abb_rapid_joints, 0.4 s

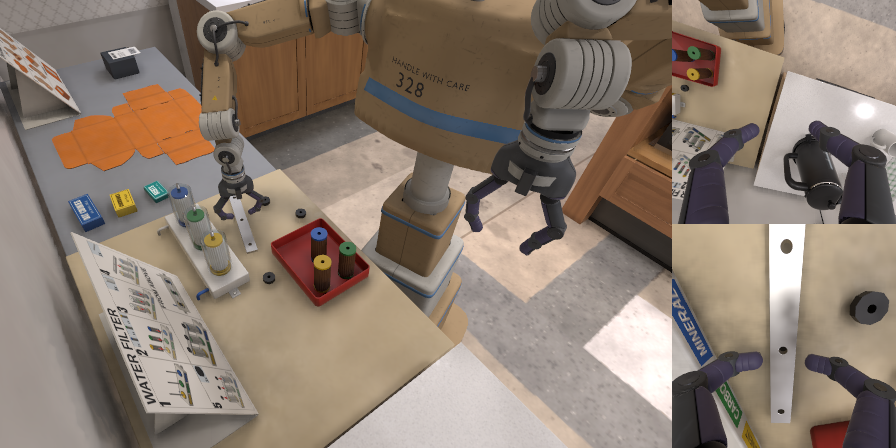R joints 73 55 -122 90 -43 -10 -22, 306 -422 21, 0 0 -100, -83 56 0, 40, tips 0 -29 130, 0 28 130. L joints 138 19 -120 86 -84 45 56, 405 237 463, 0 0 -100, -1 100 0, 54, tips 0 35 146, 0 -35 147. Torso joints 631. Base. Camera 871 255 888, -58 -37 -72, -56 82 4
T_ROB_R: MoveAbsJ [72.8,55.0,-122.2,89.9,-43.2,-9.7,-22.0], vmax, fine, tool0;
T_ROB_R: g_MoveTo 40.4;
T_ROB_R: Set_thumb [0.0,-28.9,130.1];
T_ROB_R: Set_index [0.0,28.1,130.3];
T_ROB_L: MoveAbsJ [137.8,19.5,-120.3,85.6,-84.2,44.7,56.4], vmax, fine, tool0;
T_ROB_L: g_MoveTo 53.6;
T_ROB_L: Set_thumb [0.0,35.3,145.6];
T_ROB_L: Set_index [0.0,-34.9,146.5];
Set_torso [631.2];
Set_base [0.0,0.0,0.0];

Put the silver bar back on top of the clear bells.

T_ROB_R: MoveAbsJ [68.9,52.3,-122.3,84.9,-39.8,-9.1,-23.6], vmax, fine, tool0;
T_ROB_R: g_MoveTo 40.9;
T_ROB_R: Set_thumb [0.0,-28.7,129.6];
T_ROB_R: Set_index [0.0,28.9,130.2];
T_ROB_L: g_MoveTo 53.7;
T_ROB_L: Set_thumb [0.0,35.5,145.6];
T_ROB_L: Set_index [0.0,-34.9,146.6];
